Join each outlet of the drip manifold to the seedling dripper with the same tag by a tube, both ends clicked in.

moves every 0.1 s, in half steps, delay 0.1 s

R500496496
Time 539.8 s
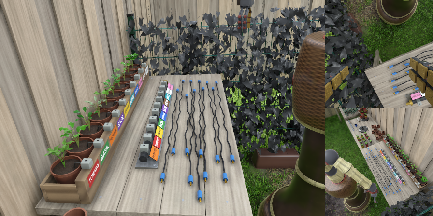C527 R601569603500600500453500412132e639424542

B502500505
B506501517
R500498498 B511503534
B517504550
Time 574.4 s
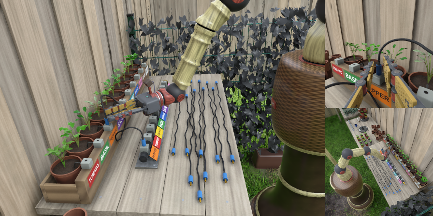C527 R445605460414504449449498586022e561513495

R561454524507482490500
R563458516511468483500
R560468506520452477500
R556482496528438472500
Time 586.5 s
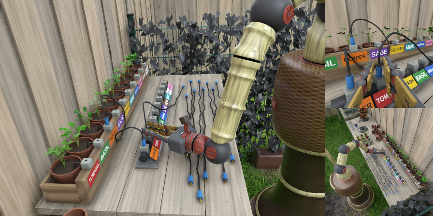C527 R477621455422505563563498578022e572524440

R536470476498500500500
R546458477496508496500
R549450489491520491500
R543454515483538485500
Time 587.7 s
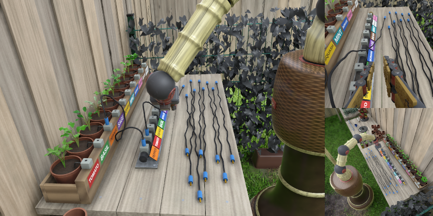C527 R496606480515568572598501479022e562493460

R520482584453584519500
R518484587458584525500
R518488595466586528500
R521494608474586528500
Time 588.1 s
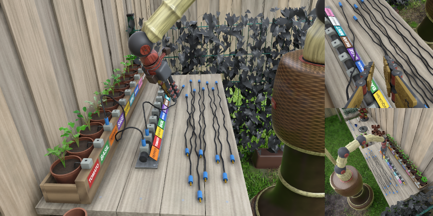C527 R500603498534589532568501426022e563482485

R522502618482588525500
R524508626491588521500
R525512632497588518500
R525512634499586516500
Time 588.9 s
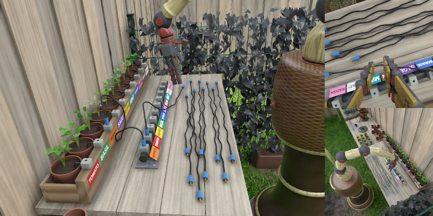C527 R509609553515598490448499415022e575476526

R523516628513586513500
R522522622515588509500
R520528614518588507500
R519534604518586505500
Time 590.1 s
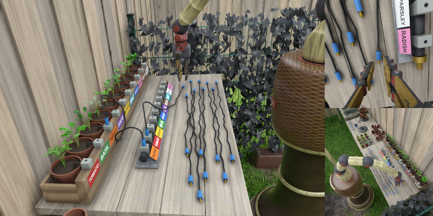C527 R517626600502600507403500525022e579488547

hold
hold
R500498494
R501498492
hold
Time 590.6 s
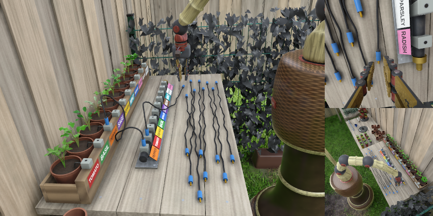C527 R517626599502600507403500524022e579488546

Re511526491
hold
Re506520494
hold
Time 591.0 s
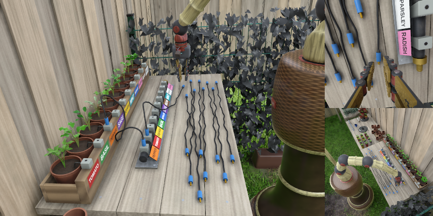C527 R517626599502600507403500524022e580489546

hold
R501504490500502500500
R499516482
R498530476500502500500
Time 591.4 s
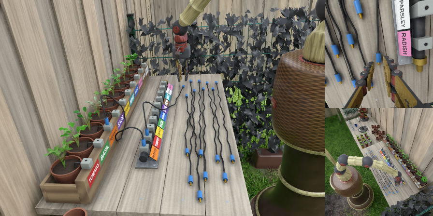C527 R517628597502600507403500525022e580490545

R496536476500502502500
R497534480
R499526488
R500516494
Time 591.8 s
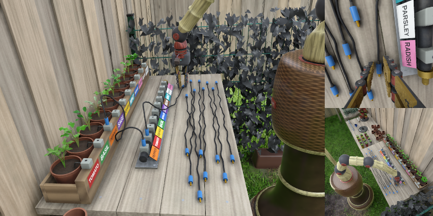C527 R516635594502600507404500526022e577495545

R502508496
hold
hold
R502500498500500498478
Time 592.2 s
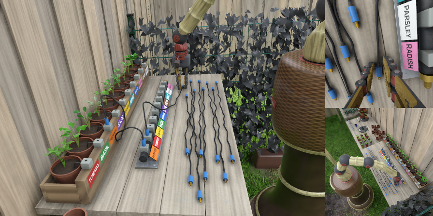C527 R516636593501600507404499526022e577495545

hold
hold
hold
hold
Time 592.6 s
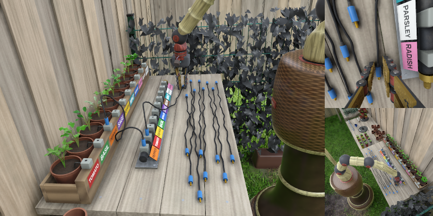C527 R515637594502600506404500526014e577496545

hold
hold
hold
hold
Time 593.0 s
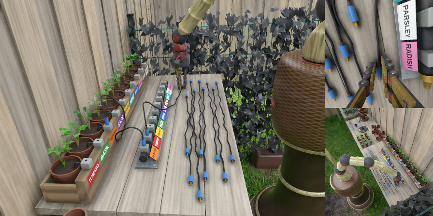C527 R515637594502600507404500526013e577496545

R504500496500500500500
R504494496
R504484496
R497464492498502500500
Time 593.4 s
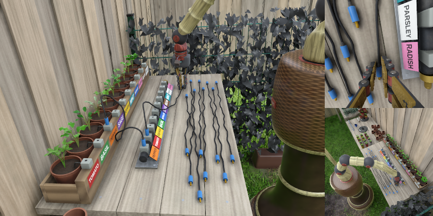C527 R516636593502600507404500526012e577495545

R489442483496502502500e505478490
R480422469490504503500e505470486
R471408454486504503500e505464482
R458396445482506505500
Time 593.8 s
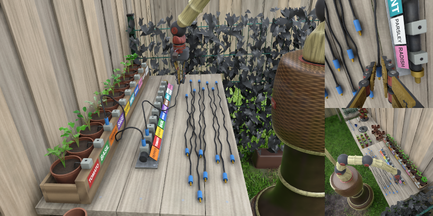C527 R512622588500600501404500529012e580487541

R454396437478508506500
R452396433475508508500
R450394432477508508500
R446396434477508508500
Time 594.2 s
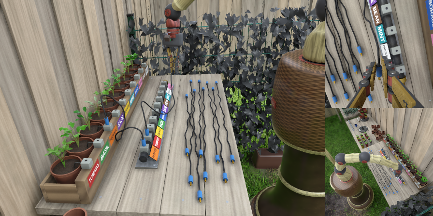C527 R501601574494599486406499534012e581477536

R442402434475508508500
R432412435475508508500
R418422440477508508500
R406434441477508510500
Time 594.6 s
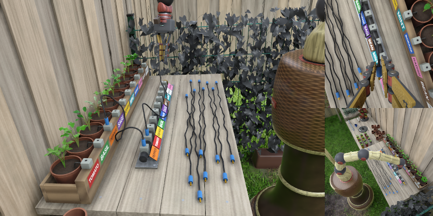C527 R487582561488595471408500539012e579473534

R400444441477508510500
R406454435477510510500
R421464422477510512500
R442476404479510515500
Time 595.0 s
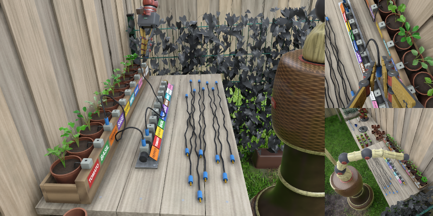C527 R468574548480588458411501545012e571477533

R465486389479508515500
R480496376479508513500
R489502371479508513500
R489506369479510513500
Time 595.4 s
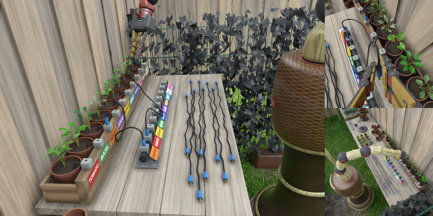C527 R462573523469579447413499550012e572474524

R491506369479510513500
R491508369479508513500
R493506369479508513500
R493506369479508513500
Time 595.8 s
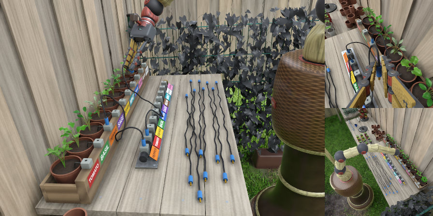C527 R459575496459568439417499555012e574473515

R493506371479508515500
R493506371481508515500
R493506371481508515500
R493508371481510515500
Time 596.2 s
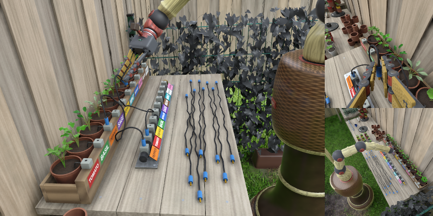C527 R457576469450555433420499560012e576475504

R493508373481510515500
R493506373481508517500
R491506373481508517500
R493506373481508517500
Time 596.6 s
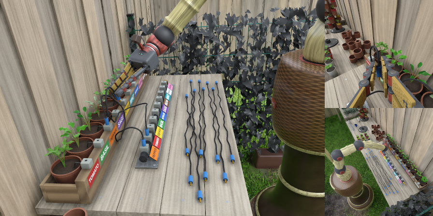C527 R454578442440540430424499565012e576482492

R493506373481508517500
R494514381481510517500
R495524393483510517500
R494542411483508517500
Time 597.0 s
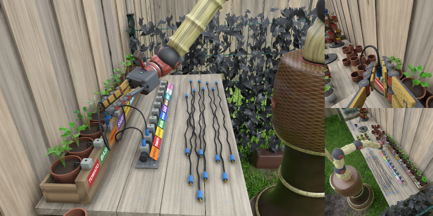C527 R452581416432523430428498569012e575494480

R493560429483508517500
R487570453485508515500
R478564472487508513500
R465546490491506509500
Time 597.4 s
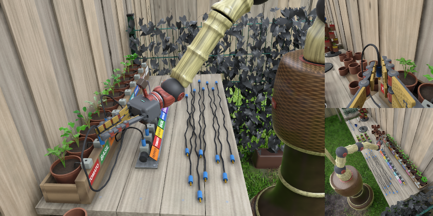C527 R448594405427509432432499573012e570514472

R454532503496504506500
R449514513
R453506515
R465500512
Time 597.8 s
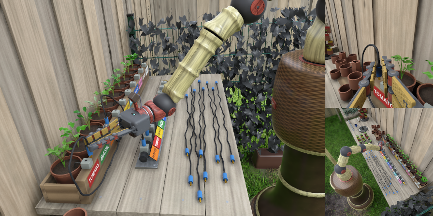C527 R438600406426505433432498574012e564524472

R479496509
R492496505
hold
hold
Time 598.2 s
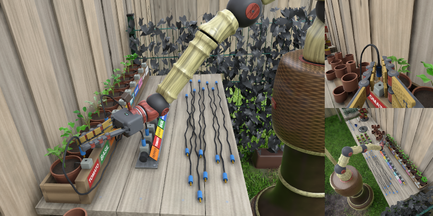C527 R435600406426506433433498574012e562526472

hold
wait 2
R504494504
R504494506
R504494506
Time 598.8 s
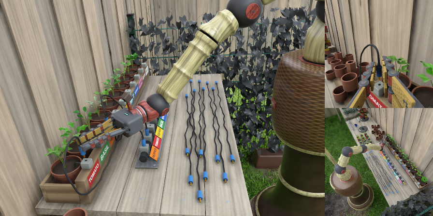C527 R435600407426506433433498574012e562525472

hold
hold
R504500500498500500500
R504506500
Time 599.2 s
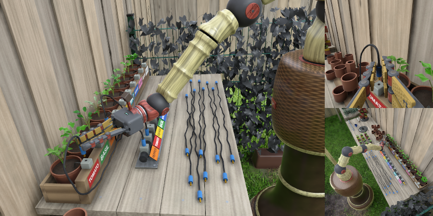C527 R435600407426505433433499574012e562526473

R504512500
R504512502
R504516502
R504516502502500500500
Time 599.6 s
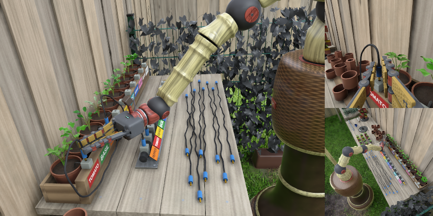C527 R435604407426505433433499574012e562529472

R506514500502500498500
R506518502
R506518502
hold
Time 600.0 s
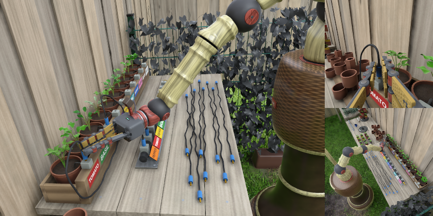C527 R435604407426505433433498574012e561530472

hold
hold
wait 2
R506512500507500492500
R506512502511500487500
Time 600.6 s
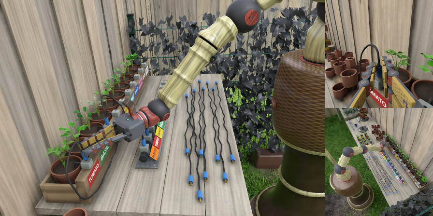C527 R435605407426505433433498574012e561529472

R508516503515500483500
R512522505515500483500
R514534507513502485500
R518546507509502489500
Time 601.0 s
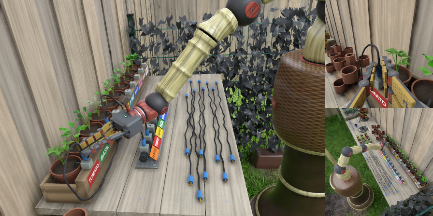C527 R434604406427517434432498574012e561523472

R518554507507500488500
R520560507
hold
hold
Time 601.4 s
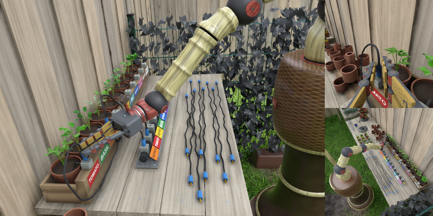C527 R435605407427517434432498574012e560525472

hold
R518552505
R514530505505500492500
R510502505500500496500
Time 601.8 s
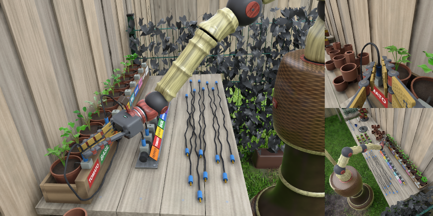C527 R435606407427518434432498574012e561525472

R508492505500500498500
R506486504500500500500
R506488504
R508492505
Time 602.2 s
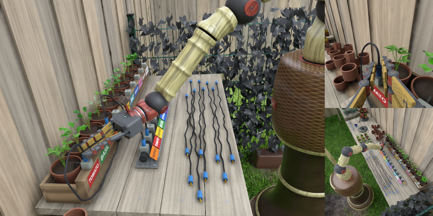C527 R435606407427518434432498574012e561523472

hold
hold
R504492502
hold
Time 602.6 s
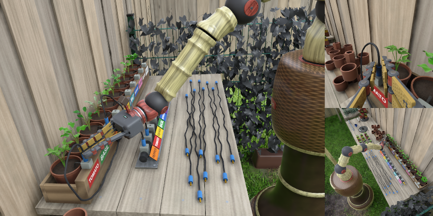C527 R435606407427518434433498574012e561523472

hold
hold
R506494502500500500510
hold
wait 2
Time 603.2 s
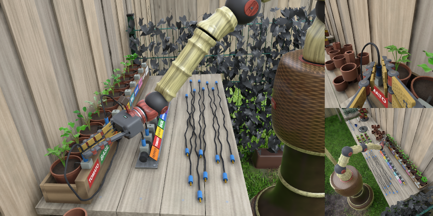C527 R435606407427518434433498574015e561523472

R504494502
hold
R502496504
R509492511
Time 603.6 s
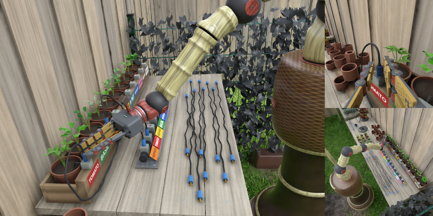C527 R435606407427518434432498574022e561523472

R521482519
R534468530
R547458545502500496500
R560454562507496490500
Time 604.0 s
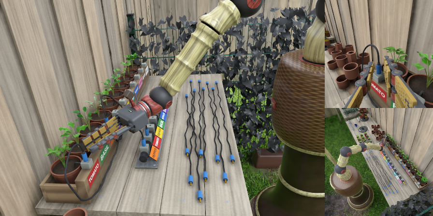C527 R441601413427519434433498574022e565514475

R569456581513492485500
R574466597522490477500
R575478609530486470500
R576486615534484466500
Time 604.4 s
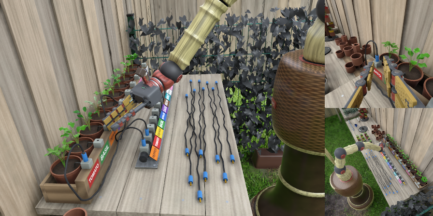C527 R456594432436539434428498569022e573492486

R576490619538484465500
R576492621540484465500
R578490622540484465500
R580492624542484467500
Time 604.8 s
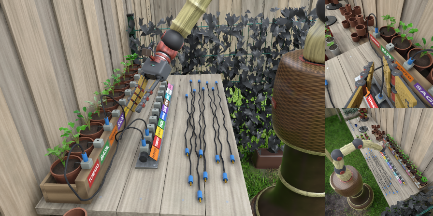C527 R472593456455569443421499561022e577471495

R578490624542482469500
R574492625542484471500
R570498627538484475500
R561504630531486480500
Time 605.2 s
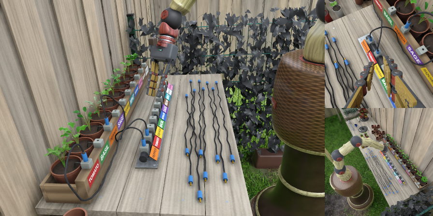C527 R487592482476589462414499551022e579458501

R553512632525486484500
R543518635521488487500
R539524637515488491500
R537526637512488495500
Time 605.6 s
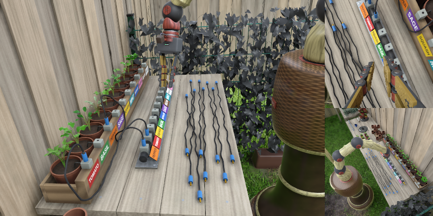C527 R497596509487595473410500544022e579458511

R539526637512488495500
R537524637514488495500
R537524637514488495500
R537526635512488495500
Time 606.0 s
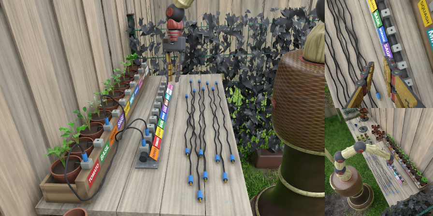C527 R504602538492598479407500536022e579461523

R537524637512488495500
R537526637514488497500
R537524635514488497500
R537526631514488497500
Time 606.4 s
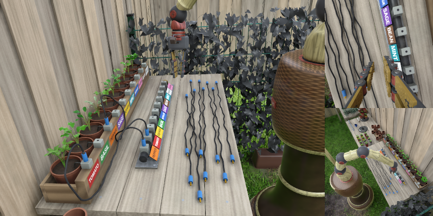C527 R512608566496599486404500528022e580467536

R535524629514488497500
R538528621514488497500
R538528613514488497500
R539530603514488497500
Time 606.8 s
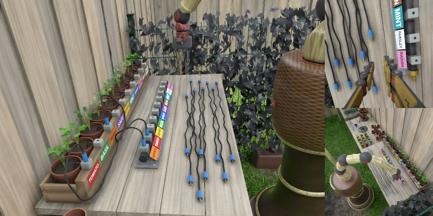C527 R519614591499600494402500519022e581474547

R538530597514488499500
R538534591514488499500
R535532581514490499500
R528530566512492499500
